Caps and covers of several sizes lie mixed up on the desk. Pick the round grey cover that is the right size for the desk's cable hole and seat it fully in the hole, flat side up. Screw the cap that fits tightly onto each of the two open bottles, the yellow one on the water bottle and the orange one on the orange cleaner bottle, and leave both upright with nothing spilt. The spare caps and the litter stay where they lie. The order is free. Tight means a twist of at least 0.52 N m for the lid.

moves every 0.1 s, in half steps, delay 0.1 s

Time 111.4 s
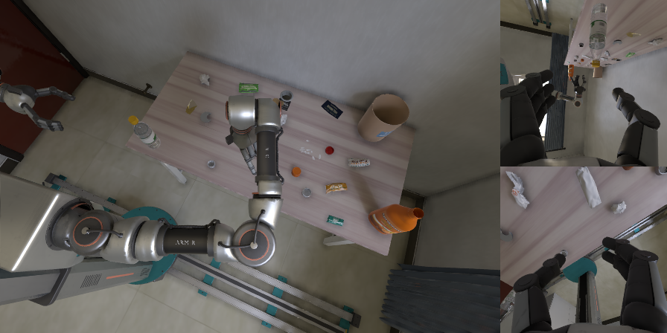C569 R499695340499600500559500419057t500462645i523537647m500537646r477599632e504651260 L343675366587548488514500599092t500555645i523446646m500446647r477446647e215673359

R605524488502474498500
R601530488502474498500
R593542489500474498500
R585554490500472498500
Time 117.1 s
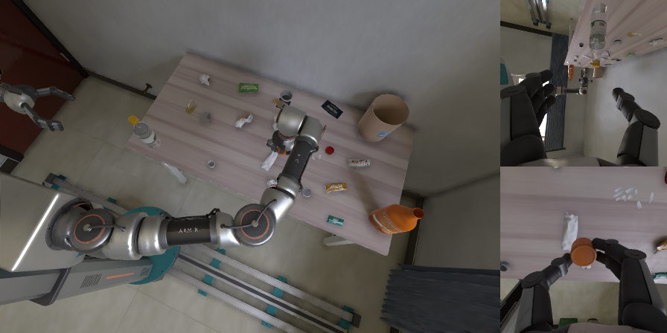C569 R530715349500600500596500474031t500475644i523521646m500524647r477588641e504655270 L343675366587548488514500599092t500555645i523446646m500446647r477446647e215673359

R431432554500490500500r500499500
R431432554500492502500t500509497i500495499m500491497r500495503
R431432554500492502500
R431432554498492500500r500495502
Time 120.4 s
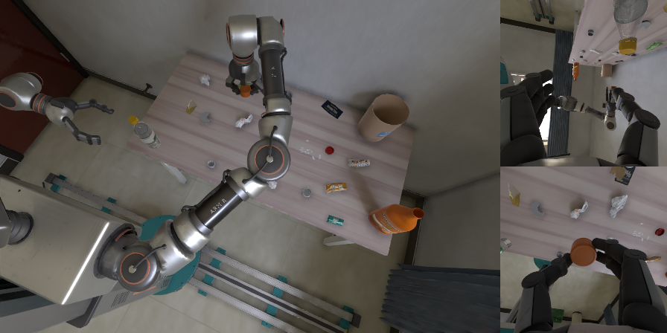C569 R501673383500600500600500495031t500475644i523521646m500524646r477578645e516638304 L382675352586548483520500598092t500555645i523446646m500446647r477446647e254672352

B497436486
B499433485
B500430484
L502500502 B499429484
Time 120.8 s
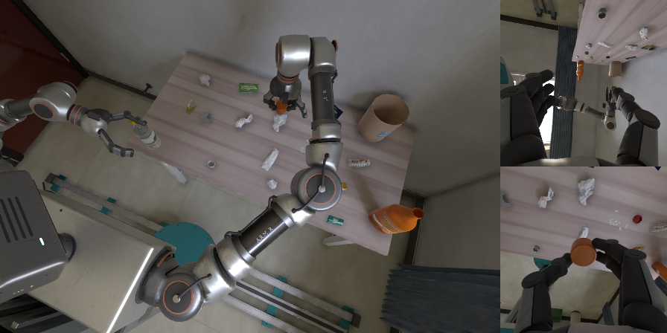C569 R532673366500600500600500491031t500475644i523521646m500524646r477578645e544638287 L412675340585548479524500597092t500555645i523446646m500446647r477446647e284672346

B500428484
B502427484
B503427484
B504428484
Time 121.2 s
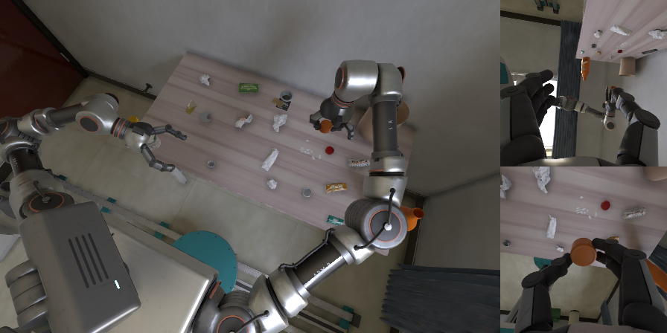C569 R567673347500600500599500486031t500475644i523521646m500524646r477578645e575638268 L447675327584548475529500596092t500555645i523446646m500446647r477446647e319672340

B504429484
B505431485
B506433485
B506435486
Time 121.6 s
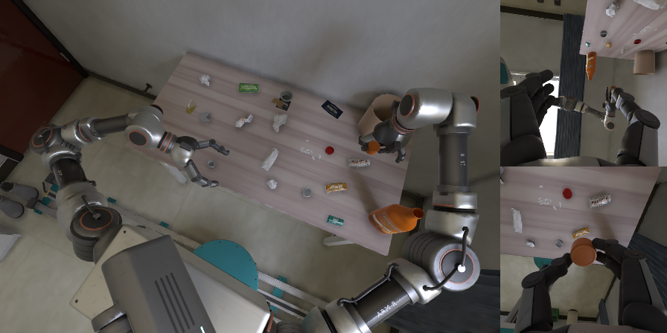C569 R602673328500600500598500481031t500475644i523521646m500524646r477578645e606638249 L481675314583548471533500594092t500555645i523446646m500446647r477446647e353672333

B507438486
B507441487
B507445488
B507450489
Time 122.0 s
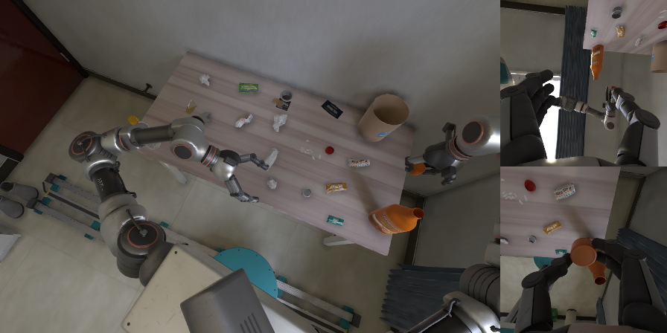C569 R632673311500600500597500477031t500475644i523521646m500524646r477579645e633638232 L510675302581548467537500593092t500555645i523446646m500446647r477446647e384672327

B507455490
B506459491
B505464492
B506470493
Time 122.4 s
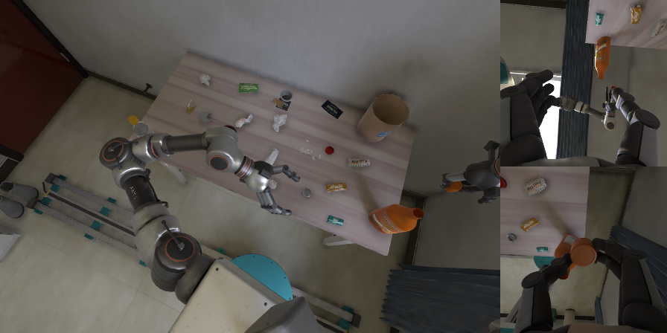C569 R655673299500600500597500474031t500475644i523521646m500524646r477579645e653638219 L533675294580548465540500592092t500555645i523446646m500446647r477446647e407672321

B505475494
B503481495
B502487497
B501493499
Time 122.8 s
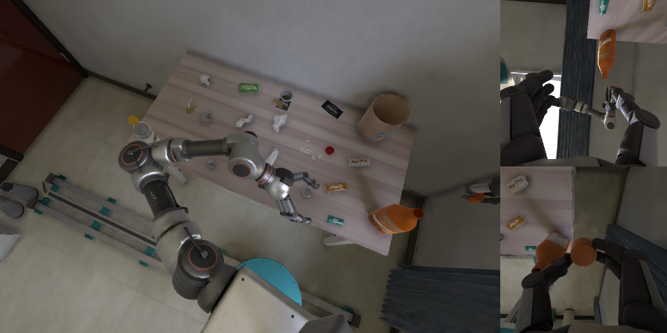C569 R667673291500600500596500472031t500475644i523521646m500524646r477579645e664638212 L545675289580548463542500591092t500555645i523446646m500446647r477446647e420672319

hold
hold
hold
hold
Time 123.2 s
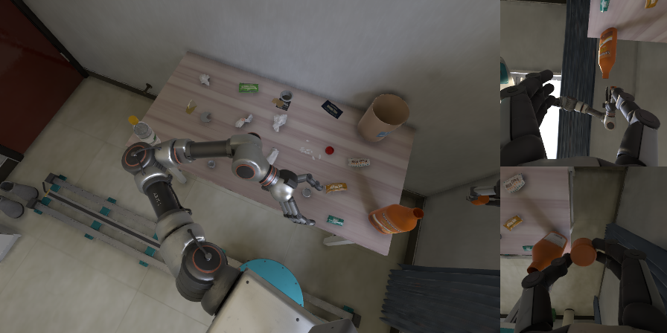C569 R669673290500600500596500472031t500475644i523521646m500524646r477579645e665638211 L547675288580548463542500591092t500555645i523446646m500446647r477446647e421672318

hold
hold
hold
hold
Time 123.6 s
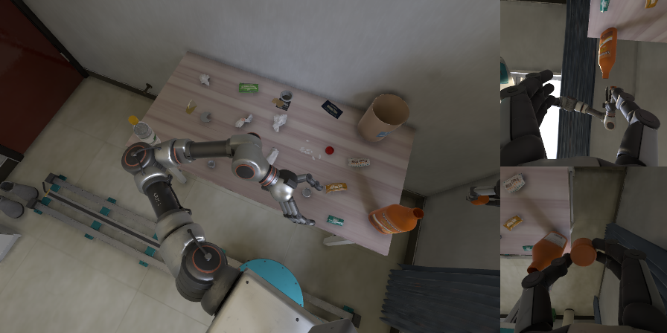C569 R669673290500600500596500472031t500475644i523521646m500524646r477579645e665638211 L547675288580548463542500591092t500555645i523446646m500446647r477446647e421672318

hold
R496500499500490500500 L510506503500502500500t500502500i500498500m500498500r500498500
R490500497500480500500 L525512509500506500500
R483502494500464500500 L547522518500510500500
R475504493500446500500 L566534525500514500500
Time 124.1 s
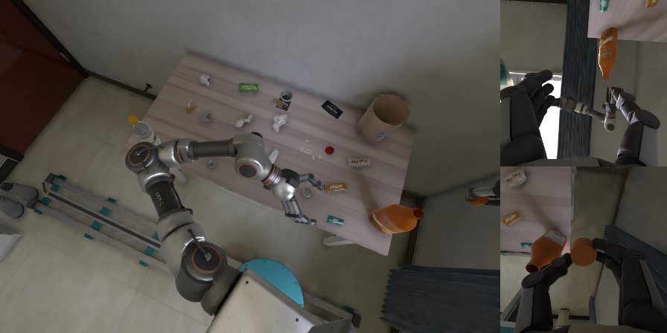C569 R667673290500600500598500479031t500475644i523521646m500524646r477579645e665638210 L549676288579548462544500590094t500556645i523445646m500445647r477445647e425674320

R468504490500432500500i500494498m500489497r500499500e504488487 L585542529500516500500
R464502489500424502500t500511497i500493498m500488497e504486485 L595546532500518500500
R460500489500420502500t500513496i500491497m500487496 L599550533500518500500
R460502489500418500500m500486496 L600550535502518500500
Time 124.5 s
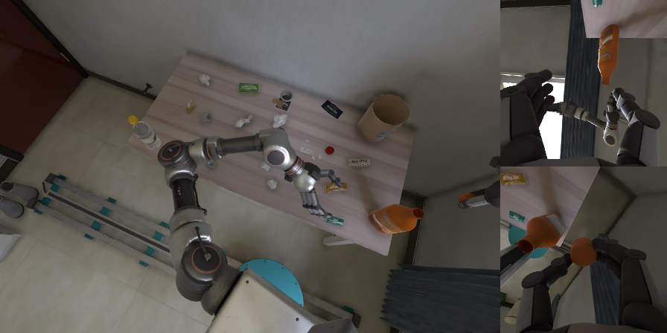C569 R661673288500600500596500528031t500475644i523521646m500524646r477578645e666636208 L566685294573548452555500584095t500557645i523445646m500444647r477445647e446686326

R462504489500418500500 L600550537502520500500
R462504487500420502500 L600548535502520500500
R462502487500420502500 L600548535502518500500
R462502489500420500500 L599550533500516500500
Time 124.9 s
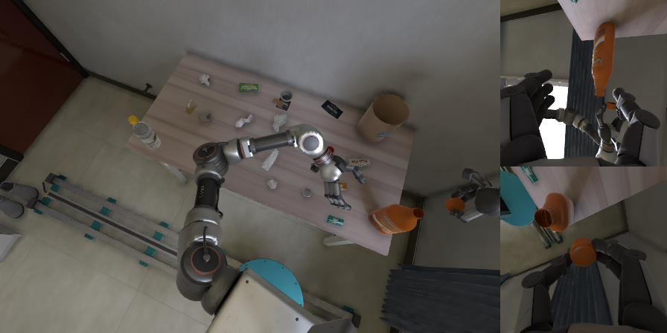C569 R652674285500600500562500579031t500475644i523521646m500524646r477577645e667637206 L588696302565548440568500573095t500557645i523445646m500444647r477445647e472693327

R464502491500428500500 L596552521500516500500
R471502492498438500500 L588554510502514500500
R479500493498456500500 L572552494502508500500
R487500496500474502500 L556546482502504502500
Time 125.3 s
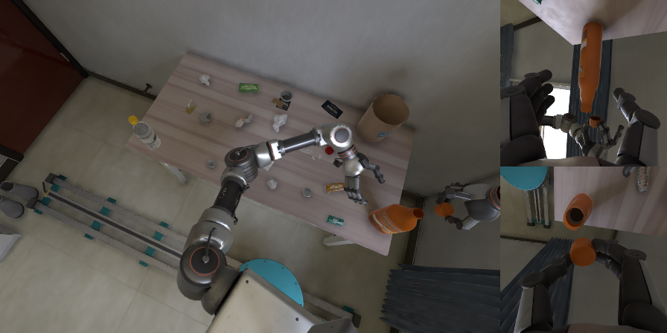C569 R645674283500600500512500599031t500475644i523521646m500524646r477577645e667638206 L608707306556547432577500564095t500557645i523445646m500444647r477445647e497695323

R494500499500488502500t500511497i500494499m500488497 L536536481
R498500500t500509498i500495499m500490497 L520522483
R498500500500500500500 L509512491
L502504498
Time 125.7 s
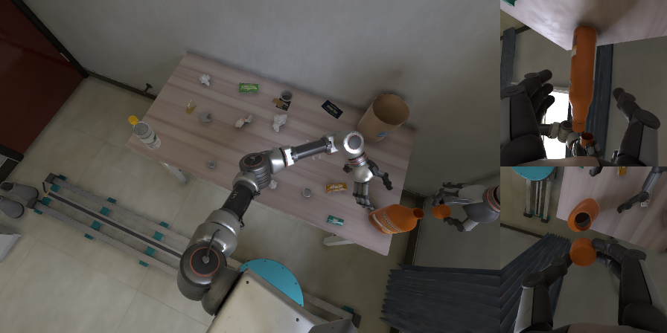C569 R643675283500600500499500600031t500475645i523521646m500524646r477577645e667639206 L617715302554548431579500562095t500557645i523445646m500444647r477445647e506696319

hold
hold
L505502493
L510504485
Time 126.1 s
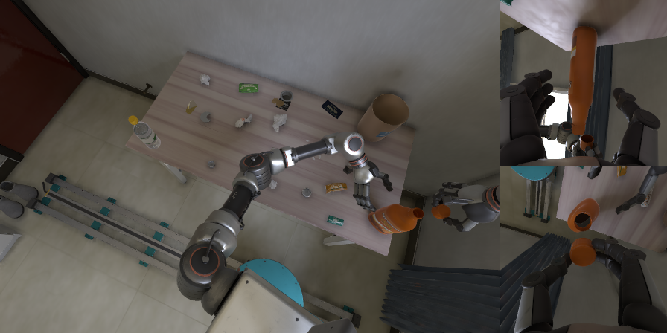C569 R643675282500600500499500600031t500475645i523521646m500524646r477577645e667639206 L617715302554548431578500562095t500557645i523445646m500444647r477445647e506696319

L519510473
L527514464
L533516457
L532516455
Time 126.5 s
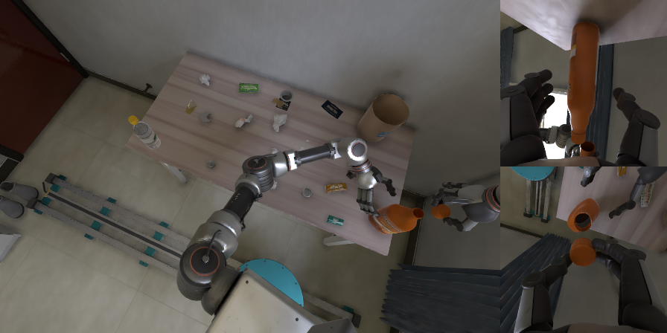C569 R643675283500600500499500600031t500475645i523521646m500524646r477577645e667639206 L621717296554548431578500562095t500557645i523445646m500444647r477445647e509698317

L530516456
L527516460
L520512471
L514508482
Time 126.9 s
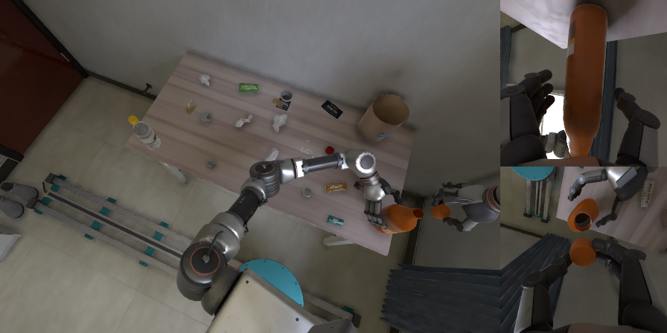C569 R643675282500600500499500600031t500475645i523521646m500524646r477577645e667639206 L628721287554548431578500562095t500557645i523445646m500444647r477445647e515699313

L507504491
hold
hold
hold
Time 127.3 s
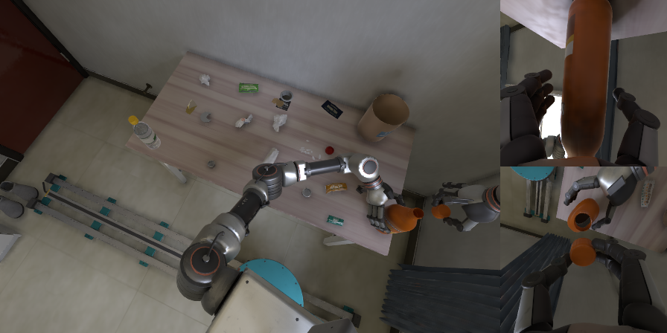C569 R643675282500600500499500600031t500475645i523521646m500524646r477577645e667639206 L630722284554548431578500562095t500557645i523445646m500444647r477445647e516700312

Lt500494500i500505500m500504500r500504500
hold
Li500505500m500504500r500504500
Li500505500m500504500r500504500
Li500505500m500504500r500504500
Li500505500m500504500r500504500
Lt500498500i500505500m500505500r500505500
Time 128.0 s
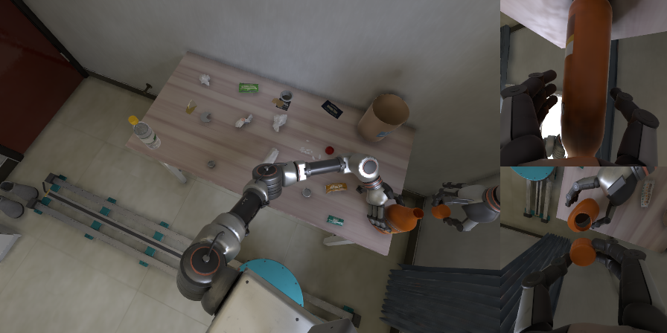C569 R643675282500600500499500600031t500475645i523521646m500524646r477577645e667639206 L630722284554548431578500562084t500552645i523452646m500450647r477450647e516700312

Lt500497500i500505500m500505500r500505500
Lt500496500i500505500m500505500r500505500
Lt500496500i500505500m500505500r500505500
Lt500496500i500505500m500505500r500505500
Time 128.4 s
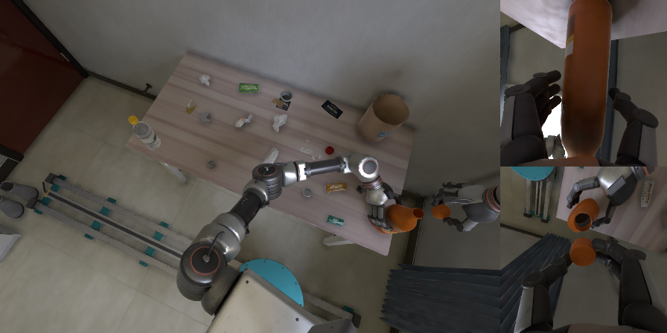C569 R643675282500600500499500600031t500475645i523521646m500524646r477577645e667639206 L630722284554548431578500562075t500549645i523458646m500456647r477457647e516700312

Lt500496500i500505500m500505500r500505500
Lt500496500i500505500m500505500r500505500
Lt500496500i500505500m500505500r500505500
Lt500496500i500505500m500505500r500505500
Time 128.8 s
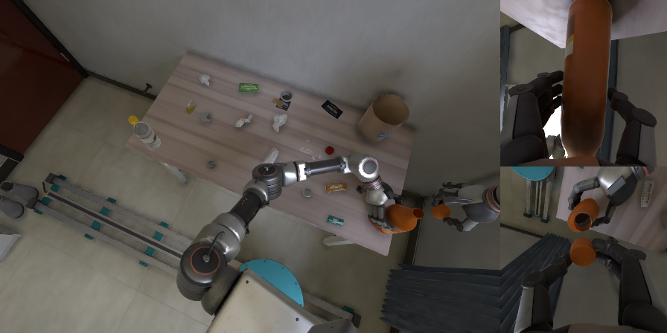C569 R643675282500600500499500600031t500475645i523521646m500524646r477577645e667639206 L630722284554548431578500562066t500545645i523464646m500462647r477462647e516700312

Lt500495500i500500501m500505500r500505500
Li500499500m500505500r500505500
Lt500495500i500499500m500500499r500500499
Lt500494499i500504499m500503499r500503499
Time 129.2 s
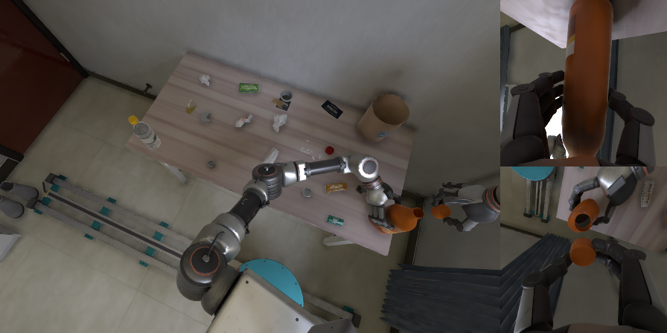C569 R643674282500600500499500600031t500475645i523521646m500524646r477577645e667639206 L630722284554548431578500562059t500541645i523465647m500465647r477466647e516700312

Lt500482496i500511498m500510498r500510498
Lt500471492i500517497m500517497r500517497
Lt500468490i500517496m500519496r500519496
Lt500467490i500519496m500520496r500520496
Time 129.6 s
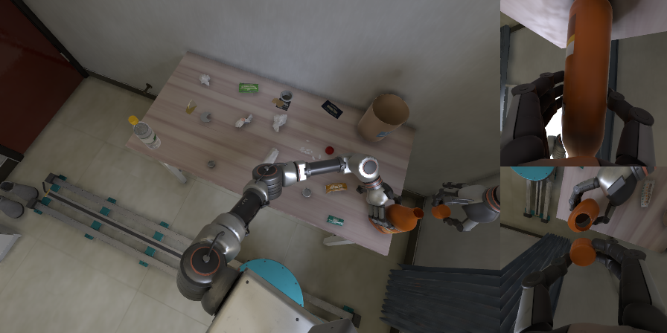C569 R643675282500600500499500600031t500475645i523521646m500524646r477577645e667639206 L630722284554548431578500562054t500538645i523467646m500466646r477467646e516700312

hold
hold
R492504501
R482508500
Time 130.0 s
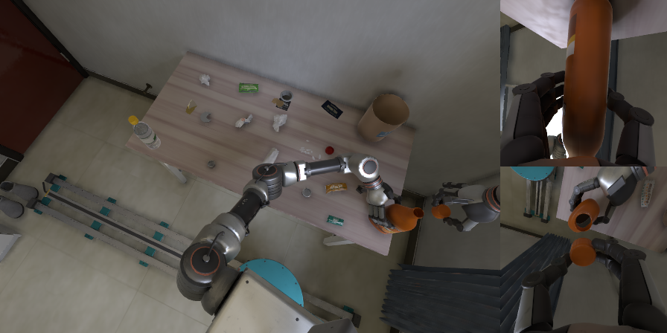C569 R643675283500600500499500600031t500475645i523521646m500524646r477577645e667639206 L630722284554548431578500562053t500538644i523468646m500467646r477468646e516700312

R468514502
R460518503
R468522502
R480526501
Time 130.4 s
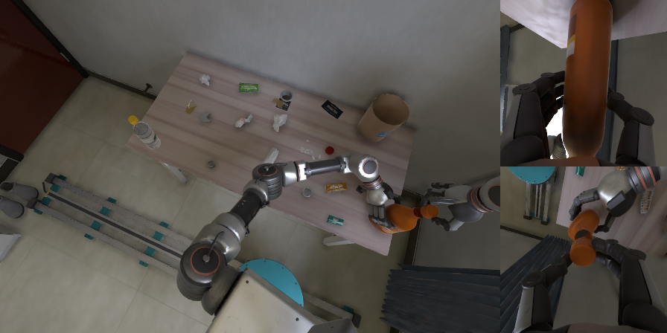C569 R636678283500600500499500600031t500475645i523521646m500524646r477577645e667640208 L630722285554548431578500562053t500538644i523468646m500467646r477468646e516700312

R490526499
R496522501
R500520500
R502518500
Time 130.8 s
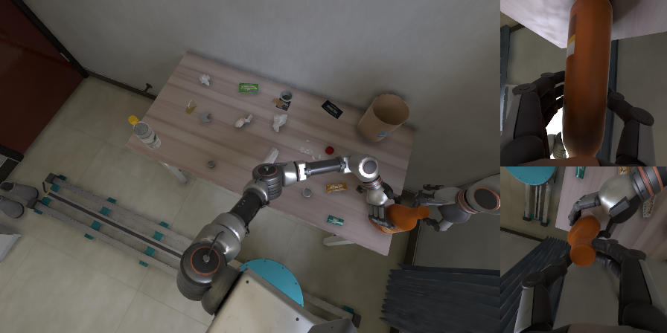C569 R634683283500600500499500600031t500475645i523521646m500524646r477577645e667643209 L630722285554548431578500562053t500538644i523468646m500467646r477468646e516700312

R500516500
R500516500
R500512500
R500506498
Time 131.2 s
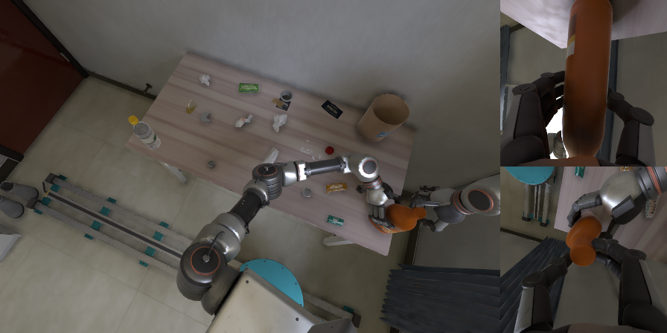C569 R634687283500600500499500600031t500475645i523521646m500523646r477577645e667645209 L630722285554548431578500562053t500538644i523468646m500467646r477468646e516700312

R502504498t500511497
R502504500t500512496i500494498m500489497
Rt500514495i500493498m500488496
Ri500492498m500487496
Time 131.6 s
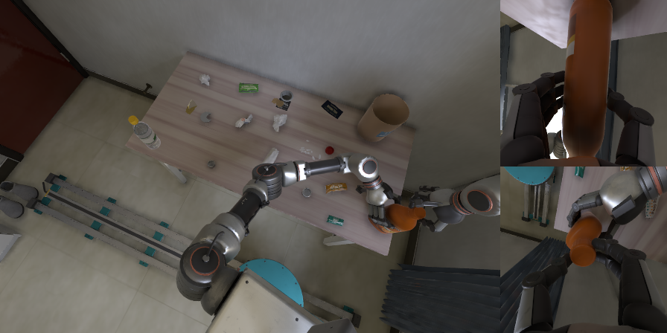C569 R634687283500600500499500600031t500475645i523521646m500523646r477577645e667645209 L630722285554548431578501562053t500538644i523468646m500467646r477468646e516700312

R502504498500502500500t500517494i500489497m500484495r500501500
R502504498500520500500t500526489i500482494m500477492r500502500e501494496
R501504496500544500500t500529486i500480492m500475490r500501500
R501504494498570500500t500530486i500479492m500474490
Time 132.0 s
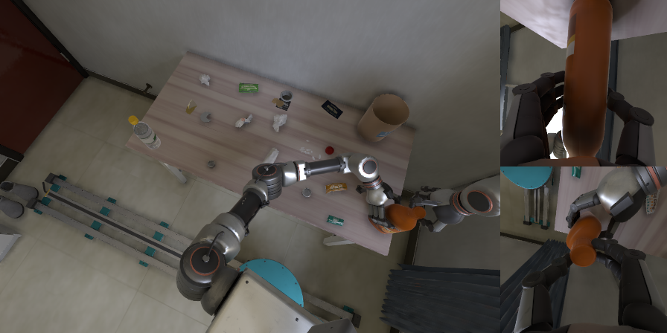C569 R634687283500600501510500599030t500476644i523520646m500523646r477579645e667644208 L630722285554548431578501562053t500538644i523468646m500467646r477468646e516700312

R499504492498590500500r500499500
R499502492500600500500t500529487
R497502492500602500500
R495504495498602500500
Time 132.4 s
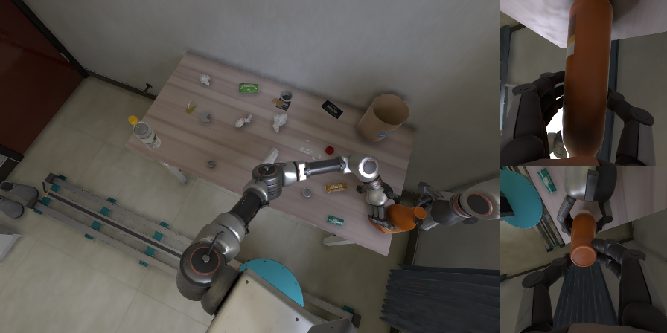C569 R633687282500600501570500572029t500476644i523520646m500523646r477578645e668644207 L630722284554548431578501562053t500538644i523468646m500467646r477468646e516700312

R494504497498602500500e500490498
R494502497500602500500
R494502497500602500500
R494502499500602502500
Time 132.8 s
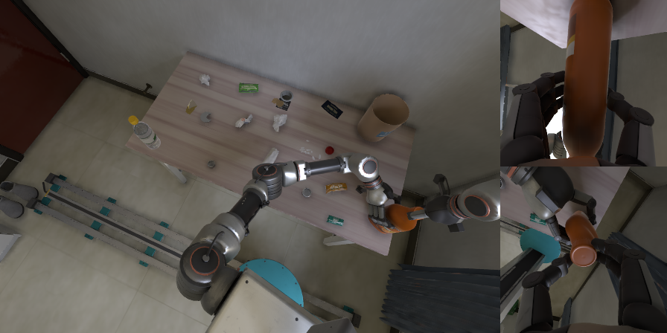C569 R632687281500600501600500503029t500476644i523520646m500523646r477578645e668643207 L630722285554548431578501562053t500538644i523468646m500467646r477468647e517700312

R494502501498600502500
R492502503498600500500
R493502505500600500500
R495502507500600500500
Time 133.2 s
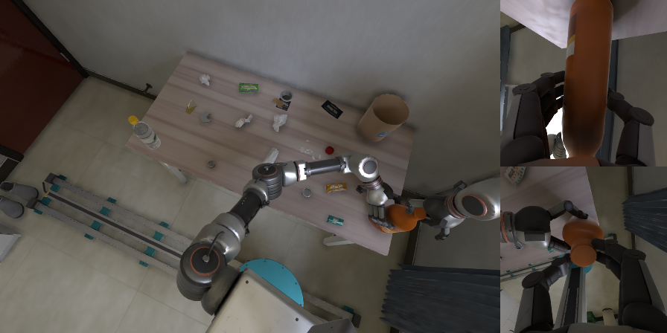C569 R630688281500600500574500433029t500476644i523520646m500523646r477578645e667642208 L630722285554548431578500562053t500538644i523468646m500467646r477468647e516700312

R497502506500602500500
R499502506500602500500e497490505
R499502506500600502500
R501502506500600502500
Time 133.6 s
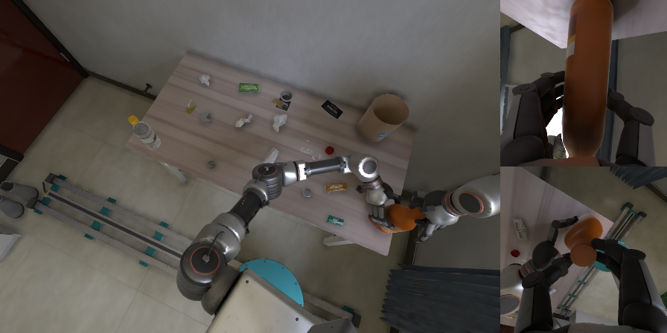C569 R629688283500600500507500400029t500476644i523520646m500523646r477578645e666641209 L630722285554548431578500562053t500538644i523468646m500467646r477468647e516700312

R501502508500600500500
R503502508500602500500
R505502505500598500500
R505502503500580500500
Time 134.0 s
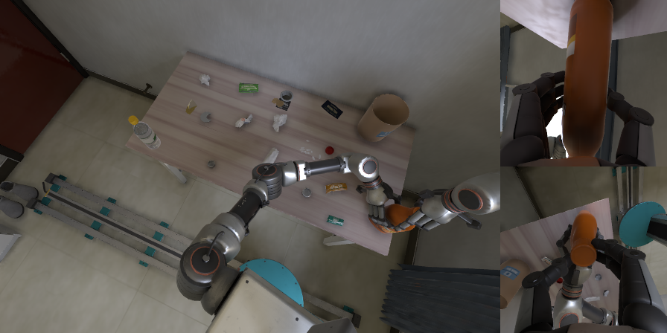C569 R630688284500600500436500423029t500476644i523520646m500523646r477578645e666640210 L630722285554548431578500562053t500538644i523468646m500467646r477468647e516700312

R504502501500556500500
R502500502500530500500
hold
Rt500527489i500481494m500475491r500499501
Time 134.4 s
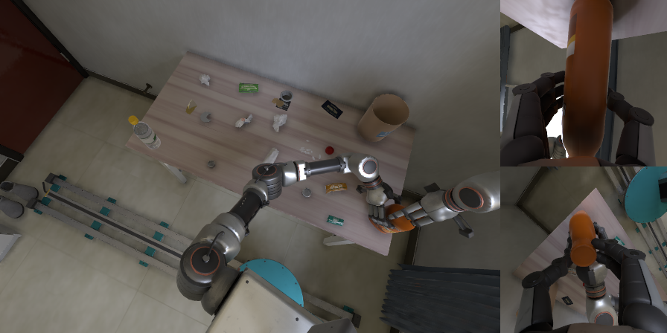C569 R630688285500600500413500450029t500476644i523520646m500523646r477578645e666640210 L630722285554548431578500562053t500538644i523468646m500467646r477468647e516700312

Rt500522492i500485495m500479493r500498501
R500500500500508500500t500520493i500486496m500480494e500492498
R504502499500542500500t500521492r500499500
R506502501502572500500
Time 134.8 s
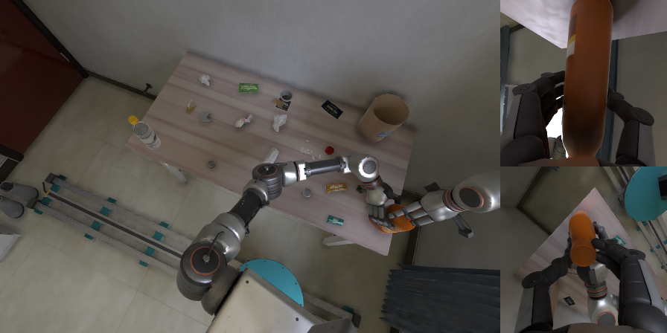C569 R630688285500600500410500456030t500476644i523520646m500523646r477577645e665639210 L630722285554548431578500562053t500538644i523468646m500467646r477468647e516700312

R504502501502556500500t500523491i500485495m500479493r500501500
R502502500500522500500t500525489i500483494m500477491
Rt500528488i500481493m500474490
Rt500530486i500480492m500473489
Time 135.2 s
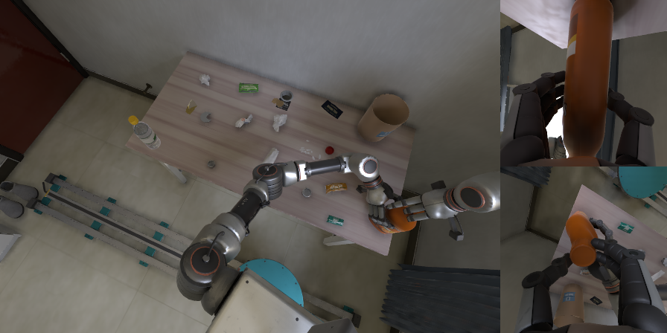C569 R631688285500600500401500485030t500476644i523520646m500523646r477578645e666638210 L630722285554548431579500561053t500538644i523468646m500467646r477468647e517700312

R502502500500506500500
R504500499500522500500
R504500499500538500500
R502500500502530498500
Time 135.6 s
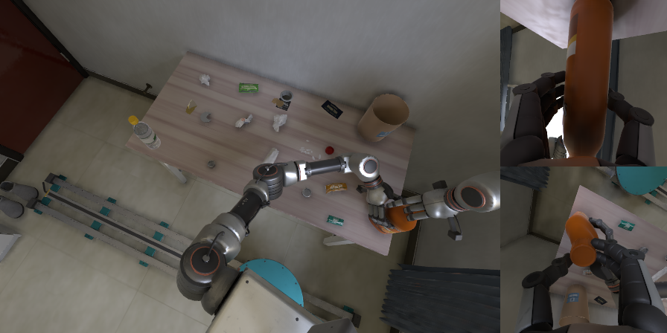C569 R631688285499600500400499494029t500476644i523520646m500523646r477578645e666638210 L630722284553548430579500561053t500538644i523469646m500467646r477468646e517700311

hold
R500500500500506500500
R502500500500506500500
hold
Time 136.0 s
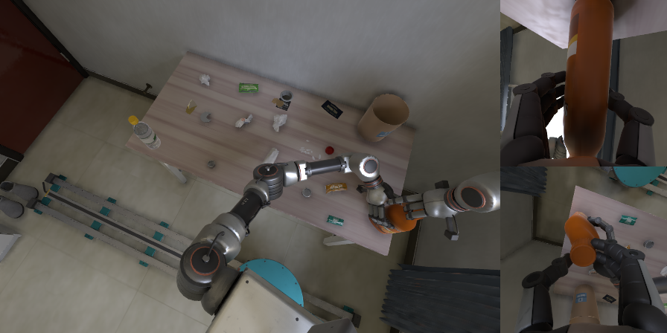C569 R631688285500600500400500502029t500476644i523519646m500523646r477577645e666638210 L630722284553548430580500560053t500538645i523469646m500468646r477468646e517700311

R500500500500504500500t500522491i500485495m500479493 Lt500475494i500512498m500513498r500514497
Rt500508498i500495499m500493499 Lt500491499i500504500m500505500r500505500
Rt500499500i500501500m500501500 Lt500501500i500499500m500499500r500499500
Rt500499500i500501500m500501500 Li500499500m500499500r500499500
